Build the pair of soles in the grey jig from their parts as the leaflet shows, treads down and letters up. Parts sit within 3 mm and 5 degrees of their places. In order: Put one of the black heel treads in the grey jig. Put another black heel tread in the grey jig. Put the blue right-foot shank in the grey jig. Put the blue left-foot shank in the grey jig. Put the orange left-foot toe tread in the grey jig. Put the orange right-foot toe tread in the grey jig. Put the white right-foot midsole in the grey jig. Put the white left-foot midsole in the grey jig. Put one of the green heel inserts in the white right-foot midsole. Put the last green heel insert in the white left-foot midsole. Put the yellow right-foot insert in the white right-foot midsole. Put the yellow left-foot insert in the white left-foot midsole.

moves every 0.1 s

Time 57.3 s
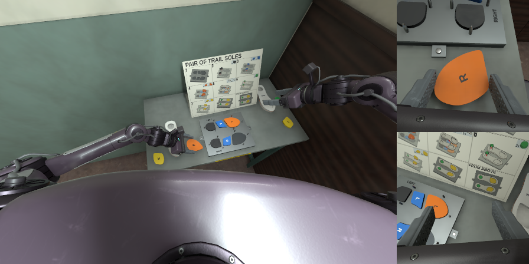C563 R580608351456572554578500563076e631549241 L494659314568572512516501401070e387589263

R509487499500502500500 L499510499
R504493499
R500498499500501500500 L499501499
hold
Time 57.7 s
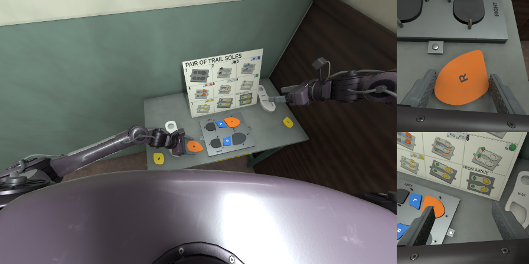C563 R583605351457572555579500561076e631546240 L494662314568572511516501401070e388590263

hold
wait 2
L498499500
R499500498
hold
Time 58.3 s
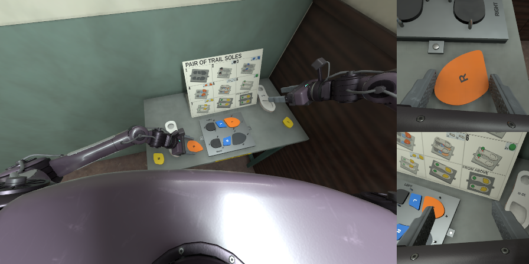C563 R583605351457572555579500561076e631546240 L494662314568572512516501401070e388590263

R499499498 L499500499
hold
hold
L499499499500500500516
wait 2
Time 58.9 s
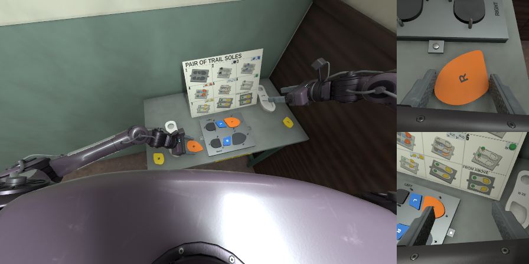C563 R583605351457572555579500561076e631546240 L494662314568572511516501401076e388590263

hold
L499500499
hold
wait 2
R490503495500497499514 L499495499
